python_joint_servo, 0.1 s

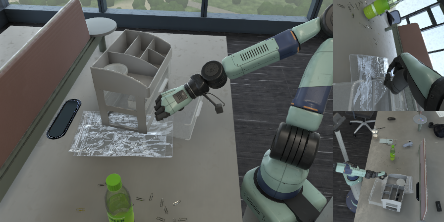R joints -127 -38 -84 129 22 13 -109, 330 304 108, 43 37 -82, -33 91 23, 0, tips 18 36 106, 19 54 108, 6 44 68, -10 41 61, -21 40 55. Camera -328 595 776, 68 -32 -66, -43 -90 0
arm.servo_j([-2.211, -0.659, -1.461, 2.252, 0.387, 0.219, -1.896])
arm.gripper.move(0.000)
arm.move_thumb(0.018, 0.036, 0.106)
arm.move_index(0.019, 0.054, 0.108)
arm.move_middle(0.006, 0.044, 0.068)
arm.move_ring(-0.010, 0.041, 0.061)
arm.move_little(-0.021, 0.040, 0.055)

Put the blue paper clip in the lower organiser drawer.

arm.servo_j([-2.193, -0.663, -1.588, 2.103, 0.226, 0.525, -2.059])
arm.move_thumb(0.018, 0.038, 0.105)
arm.move_index(0.019, 0.053, 0.108)
arm.move_little(-0.021, 0.040, 0.056)
